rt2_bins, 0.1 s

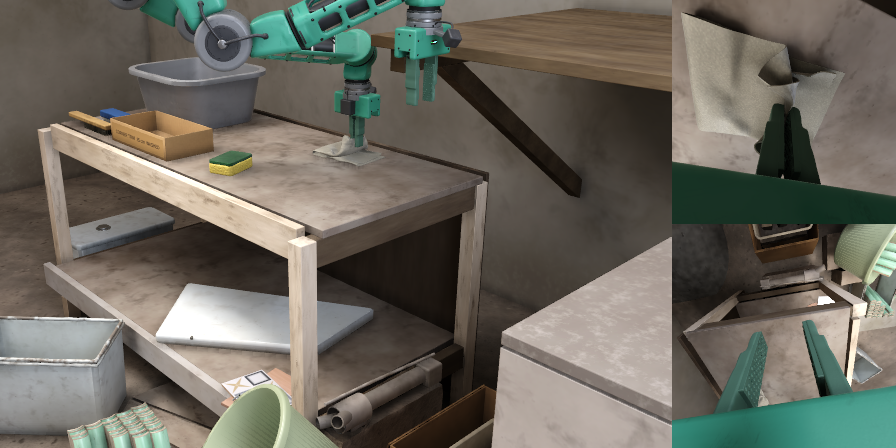R 230 -427 872, 0 0 -100, -100 -8 0, 41. L 447 -39 662, 0 0 -100, 8 -100 0, 4. Base. Camera -851 -1354 1181, 64 68 -36, 73 -68 0

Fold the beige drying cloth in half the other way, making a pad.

0 128 128 128 128 128 128 156 128 125 126 128 128 128 243 128 128 128
